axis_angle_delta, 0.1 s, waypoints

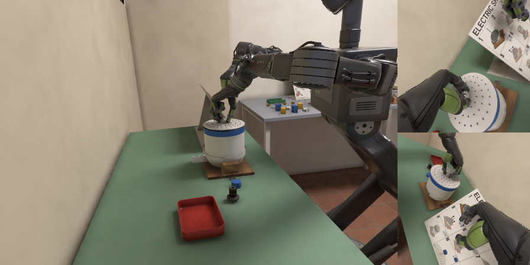R 430 -184 231, 1 0 -100, 73 69 1, 32, tips 15 23 124, 24 70 126, 6 71 125, -10 41 66, -21 39 59. L 484 69 191, 4 -1 -100, -90 43 -4, 15, tips 15 -32 124, 24 -60 126, 7 -62 125, -10 -43 56, -22 -42 51. Base. Camera 519 1033 457, 6 -95 -31, -100 -4 -7

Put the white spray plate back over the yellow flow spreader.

right position: 0.0 0.0 0.0; gripper: 3.2; thumb: 0.0 0.0 0.0; middle: 0.0 0.0 0.0; ring: 0.0 0.0 0.0; little: -0.1 0.0 0.0
left position: 0.1 0.1 -0.8; rotation: -0.48 0.87 0.00 1.6; gripper: 0.0; thumb: 0.2 -2.0 -0.7; index: -0.2 0.9 -0.4; middle: -0.1 0.9 -0.4; ring: 0.0 0.1 0.0; little: 0.1 0.1 0.0
base: 0.1 0.0 0.0
